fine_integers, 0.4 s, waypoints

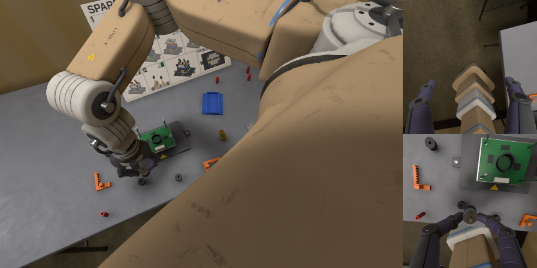R 302 -105 93, 1 0 -100, -45 -89 -1, 21, tips 0 -19 146, 0 19 146. L 301 395 216, 0 0 -100, 75 -66 0, 126, tips 0 75 146, 0 -74 147. Base. Head -54 60. Camera 59 -52 619, 29 -41 -87, -81 -59 0
30171,-10492,9315,-30531,7226,-133,2116,0,-1852,14554,0,1924,14623,30097,39512,21644,-28571,-13009,34,12610,0,7456,14602,0,-7403,14656,0,0,0,-9427,10455

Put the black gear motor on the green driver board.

33875,-18702,12211,-30455,7867,-14,612,0,100,13696,0,-967,13331,30104,39528,21648,-28553,-13003,10,12610,0,7455,14602,0,-7403,14656,14,10,1,-9402,10449
